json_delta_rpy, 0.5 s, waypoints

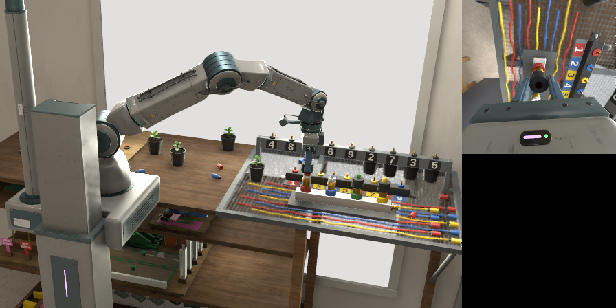R 394 -551 136, -1 0 -100, 98 19 -1, 36. Base. Camera -1423 -758 962, 89 23 -40, 26 -97 3

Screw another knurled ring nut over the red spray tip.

{"arm": {"position": {"x": 0.1, "y": 0.4, "z": -24.8}, "rotation": {"roll": 0.0, "pitch": -0.1, "yaw": 0.0}, "grip": 0.23}}
